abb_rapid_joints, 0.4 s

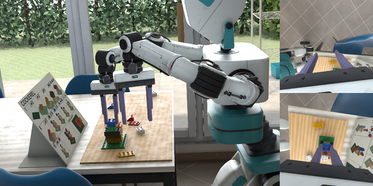R joints 108 -2 -103 55 -67 90 -30, 533 22 118, 0 0 -100, 100 -9 0, 31. L joints 126 53 -100 99 -66 105 -34, 423 280 220, 0 0 -100, 99 16 0, 76. Torso joints 227. Base. Camera 387 1606 733, 1 -95 -30, -100 1 -7
T_ROB_R: MoveAbsJ [108.3,-2.0,-103.1,54.7,-67.4,90.0,-30.4], vmax, fine, tool0;
T_ROB_R: g_MoveTo 30.7;
T_ROB_L: MoveAbsJ [126.0,53.3,-100.3,99.0,-65.7,105.1,-33.7], vmax, fine, tool0;
T_ROB_L: g_MoveTo 75.5;
Set_torso [227.3];
Set_base [0.0,0.0,0.0];

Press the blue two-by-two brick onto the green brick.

T_ROB_R: MoveAbsJ [107.5,-1.6,-103.6,55.5,-67.7,89.4,-30.3], vmax, fine, tool0;
T_ROB_R: g_MoveTo 21.1;
T_ROB_L: MoveAbsJ [126.0,53.1,-100.3,98.7,-65.7,105.1,-33.8], vmax, fine, tool0;
